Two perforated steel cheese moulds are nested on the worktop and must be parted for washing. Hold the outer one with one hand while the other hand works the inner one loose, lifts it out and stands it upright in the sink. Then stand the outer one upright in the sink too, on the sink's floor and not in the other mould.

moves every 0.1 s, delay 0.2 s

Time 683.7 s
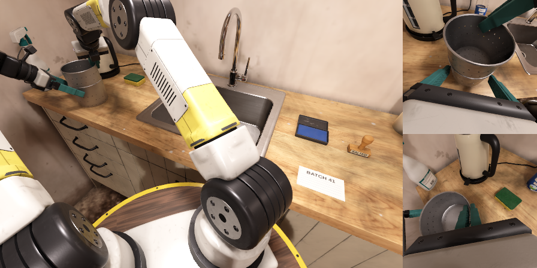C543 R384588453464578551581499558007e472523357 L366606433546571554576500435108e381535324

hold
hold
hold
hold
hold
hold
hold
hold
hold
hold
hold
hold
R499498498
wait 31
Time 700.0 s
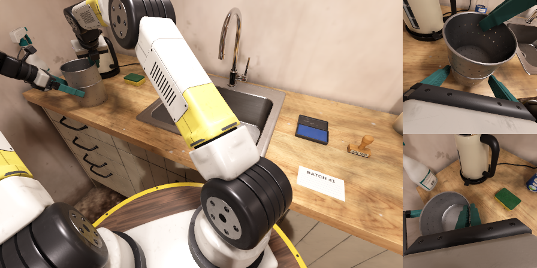C543 R384587453464578551581499558007e472523357 L366606433546571554576500435108e381535324

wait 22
R499498498
hold
hold
hold
hold
hold
hold
hold
hold
hold
hold
hold
hold
hold
hold
hold
hold
hold
hold
hold
R499498497
hold
hold
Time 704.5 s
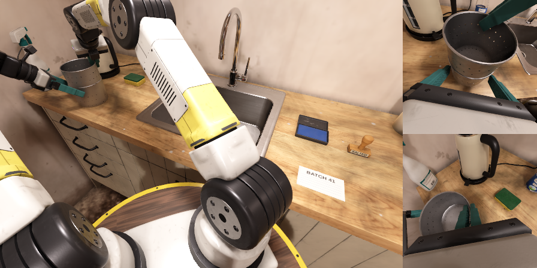C543 R384587453464578551581499558007e472523357 L366606433546571554576500435108e381535324

hold
R500498498
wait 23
R499498498
hold
hold
hold
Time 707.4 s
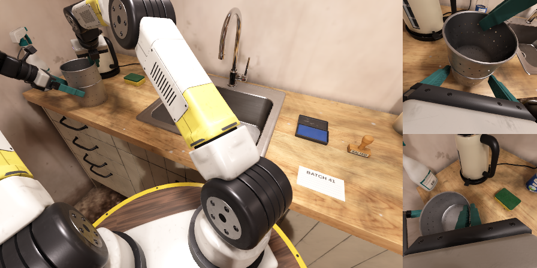C543 R384587453464578551581499559007e472523357 L366606433546571554576500435108e381535324

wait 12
R499498497
hold
hold
R499498498
hold
hold
hold
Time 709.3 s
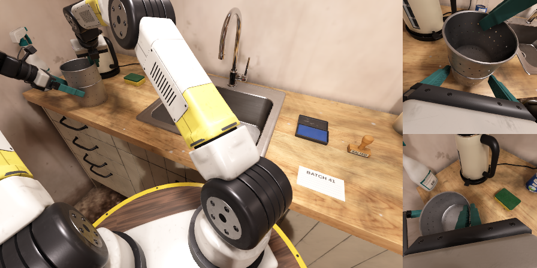C543 R384587453464578551581499559007e472523357 L366606433546571554576500435108e381535324

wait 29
R499498498
hold
hold
R500498497
hold
hold
R499498498
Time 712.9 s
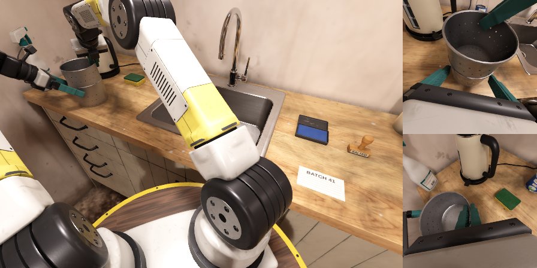C543 R384587453464578551581499558007e472523357 L366606433546571554576500435108e381534324

hold
hold
hold
hold
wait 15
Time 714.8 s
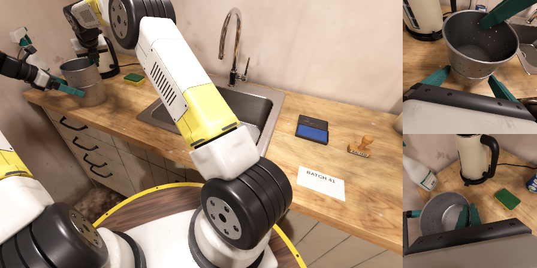C543 R384586453464578551581499559007e472523357 L366606433546571554576500435108e381535324

hold
hold
hold
hold
R499498498
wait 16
R499498497
hold
hold
R499498498
hold
hold
hold
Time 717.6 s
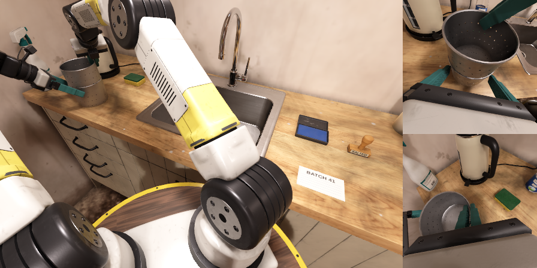C543 R384586453464578551581499559007e472523357 L366606433546571554576500435108e381535324

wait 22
R500498498
hold
hold
hold
hold
hold
hold
hold
hold
hold
hold
R499497497
hold
hold
hold
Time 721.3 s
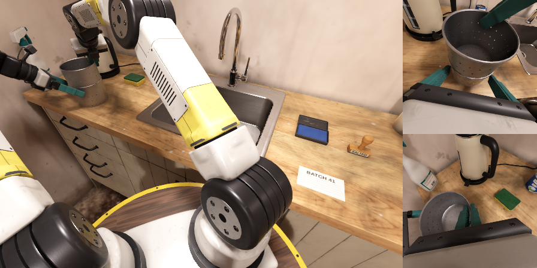C543 R384586453464578551581499558007e472523357 L366606433546571554576500435108e381534324

hold
hold
hold
hold
hold
hold
hold
hold
hold
hold
hold
hold
hold
hold
hold
hold
hold
hold
hold
hold
hold
hold
hold
hold
hold
hold
hold
hold
hold
R499498498
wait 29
R499498498
hold
hold
hold
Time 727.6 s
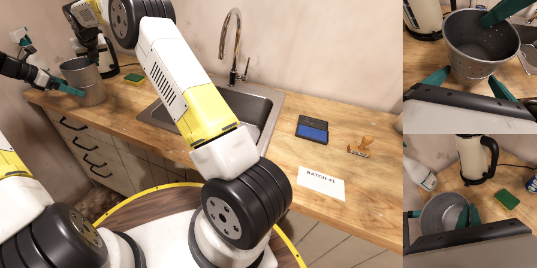C543 R384586453464578551581499559007e472523357 L366606433546571554576500435108e381535324

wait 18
R500498497
hold
R499498498
R499498498
hold
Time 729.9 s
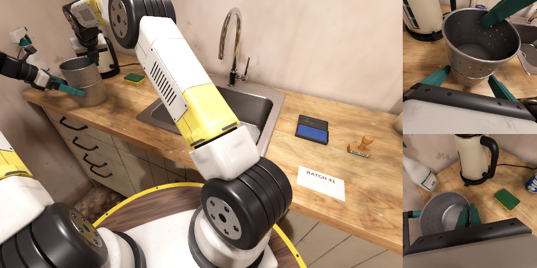C543 R384585453464578551581499558007e472523357 L366606433546571554576500435108e381535324

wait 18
R499498498
hold
hold
hold
hold
hold
hold
hold
hold
hold
hold
hold
hold
hold
hold
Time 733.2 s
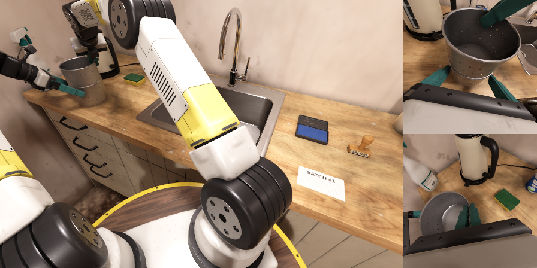C543 R384585453464578551581499559007e472523357 L366606433546571554576500435108e381535324

hold
hold
hold
hold
hold
hold
hold
R499498497
hold
hold
R499498498
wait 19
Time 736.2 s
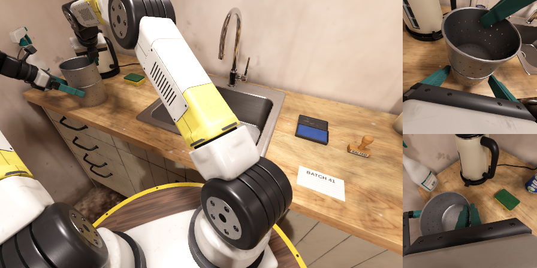C543 R384585453464578551581499558007e472523357 L366606433546571554576500435108e381535324

hold
hold
hold
hold
hold
hold
hold
hold
hold
hold
hold
R500498498
hold
hold
hold
hold
hold
hold
hold
hold
hold
hold
hold
hold
R499497498
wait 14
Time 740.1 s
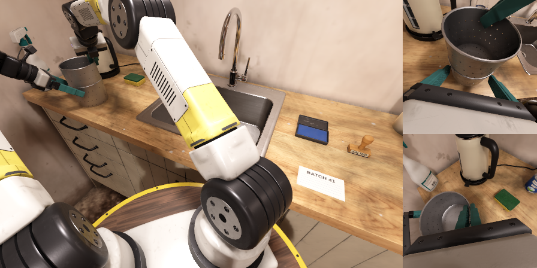C543 R384585453464578551581499559007e472523357 L366606433546571554576500435108e381534324

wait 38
R499498497
hold
hold
R499498498
hold
hold
hold
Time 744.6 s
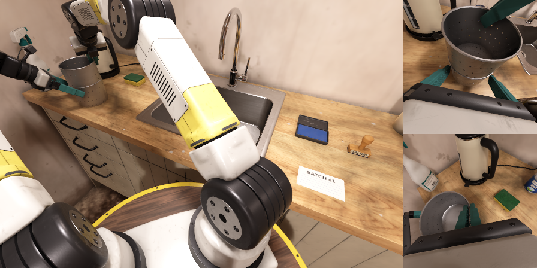C543 R384585453464578551581499559007e472523357 L366606433546571554576500435108e381535324

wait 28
R500498498
hold
hold
hold
hold
hold
hold
hold
hold
hold
hold
hold
hold
hold
R499498497
hold
hold
R499498498
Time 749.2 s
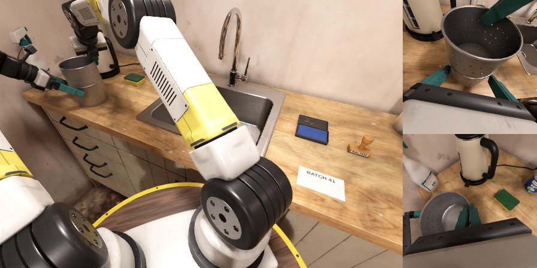C543 R384584453464578551581499558007e472522357 L366606433546571554576500435108e381534324

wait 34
R499498498
hold
hold
hold
hold
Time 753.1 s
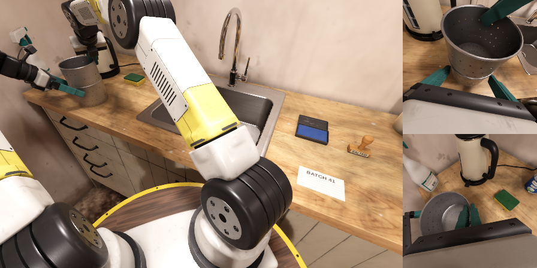C543 R384584453464578551581499559007e472523357 L366606433546571554576500435108e381535324

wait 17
R500498497
hold
R499498498
R499498498
hold
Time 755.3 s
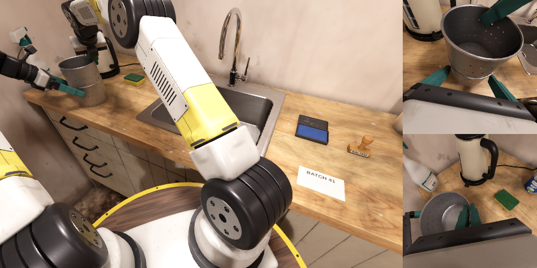C543 R384584453464578551581499559007e472522357 L366606433546571554576500435108e381534324

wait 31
R499498498
hold
hold
hold
hold
hold
hold
hold
hold
hold
hold
hold
hold
hold
hold
hold
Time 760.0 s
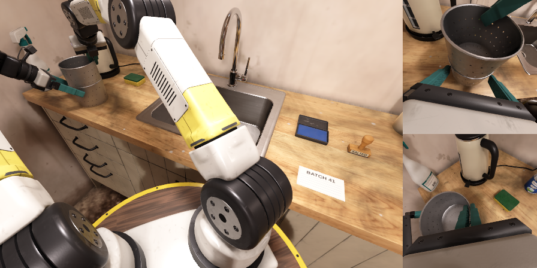C543 R384584453464578551581499559007e472523357 L366606433546571554576500435108e381534324

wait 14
R499498497
hold
hold
hold
hold
hold
hold
hold
hold
hold
hold
R500498498
hold
hold
hold
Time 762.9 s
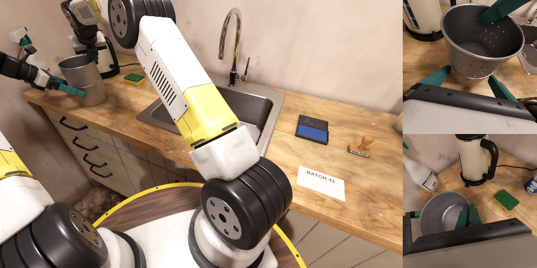C543 R384584453464578551581499558007e472522357 L366606433546571554576500435108e381534324

hold
hold
hold
hold
hold
hold
hold
hold
hold
hold
hold
hold
hold
hold
hold
R499498498
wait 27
R499498498
hold
hold
hold
hold
hold
hold
hold
hold
hold
hold
hold
hold
hold
hold
hold
hold
hold
hold
hold
hold
hold
hold
R499498497
hold
hold
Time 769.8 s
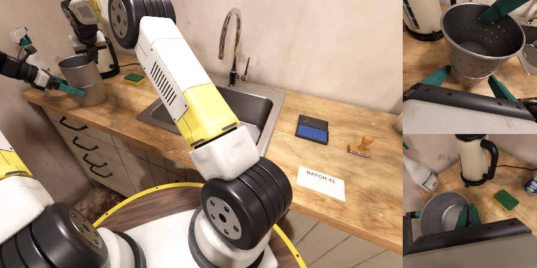C543 R384583453464578551581499559007e472522357 L366606433546571554576500435108e381534324

hold
R500498498
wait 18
R499498498
hold
hold
hold
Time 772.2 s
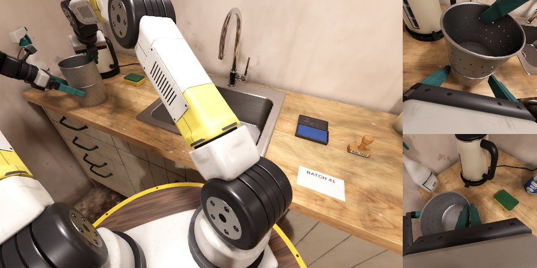C543 R384583453464578551581499559007e472522357 L366606433546571554576500435108e381534324

hold
hold
hold
hold
hold
hold
hold
hold
hold
hold
hold
hold
hold
hold
hold
hold
hold
hold
hold
hold
hold
hold
R499498498
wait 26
R499498498
hold
hold
hold
hold
hold
hold
hold
hold
hold
hold
hold
hold
hold
R500498497
hold
R499498498
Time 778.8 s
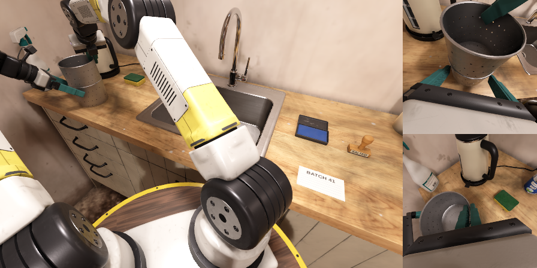C543 R384583453464578551581499559007e472522357 L366606433546571554576500435108e381534324

R499498498
hold
hold
hold
